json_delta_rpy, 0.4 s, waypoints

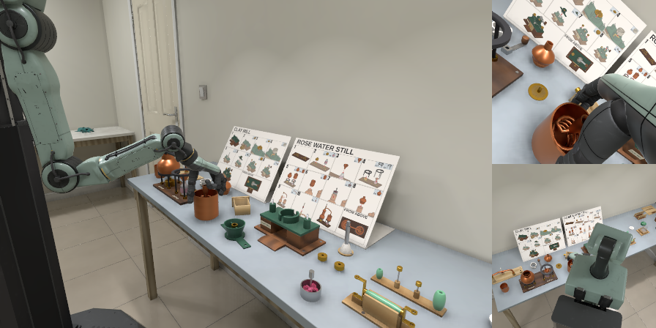R 498 199 88, 0 0 -100, 70 71 0, 106, tips 20 -7 149, 31 118 150, 9 118 150, -13 48 80. Base. Camera 740 -779 486, -9 96 -27, 100 9 -1

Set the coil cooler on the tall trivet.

{"arm": {"position": {"x": 0.0, "y": 0.0, "z": 0.3}, "rotation": {"roll": 0.6, "pitch": 0.4, "yaw": -0.4}, "grip": 0.71, "thumb": {"thumb_x": -0.8, "thumb_y": 14.0, "thumb_z": 0.1}, "index": {"index_x": -0.1, "index_y": -14.3, "index_z": 0.1}, "middle": {"middle_x": 0.0, "middle_y": -13.3, "middle_z": 0.0}, "ring": {"ring_x": 0.0, "ring_y": 0.2, "ring_z": -0.2}}, "base": {"forward": -0.3, "left": 0.0, "turn_left": 0.0}}
